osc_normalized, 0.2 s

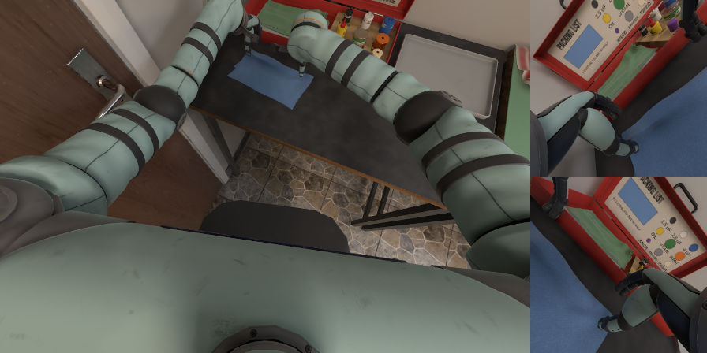R 638 -36 46, 5 -1 -100, 96 -28 6, 50, tips 13 8 105, 18 71 105, 3 70 106. L 699 138 47, 6 -2 -100, -96 28 -6, 50, tips 13 -8 105, 18 -71 106, 3 -71 105. Base. Head 8 66. Camera 110 9 548, 29 6 -95, 14 -99 -2

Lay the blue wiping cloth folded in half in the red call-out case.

[-0.029, 0.003, 0.004, 0.000, 0.000, 0.000, -0.26, 0.000, 0.000, 0.000, 0.000, 0.000, 0.000, 0.000, 0.000, 0.000, -0.027, 0.007, 0.001, 0.000, 0.000, 0.000, -0.25, 0.000, 0.000, 0.000, 0.000, 0.000, 0.000, 0.000, 0.000, 0.000, 0.009, -0.001, 0.000, 0.000, 0.000]
